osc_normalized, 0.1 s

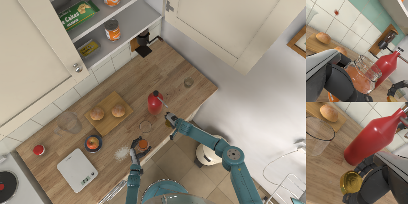R 555 42 995, 0 0 -100, 86 51 1, 53, tips 15 13 124, 22 81 126, 4 80 125. L 412 199 1031, 75 -64 -18, -65 -76 0, 63, tips 14 -6 125, 21 -89 128, 4 -78 125. Camera 181 155 2279, 37 0 -93, 3 -100 1

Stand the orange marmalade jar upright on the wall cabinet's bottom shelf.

[0.003, 0.001, 0.002, 0.000, 0.000, 0.000, 0.21, 0.000, 0.000, 0.000, 0.000, 0.000, 0.000, 0.000, 0.000, 0.000, 0.000, 0.000, 0.000, 0.000, 0.000, 0.000, 0.00, 0.006, 0.000, 0.000, 0.000, -0.010, -0.003, 0.000, 0.000, 0.000]
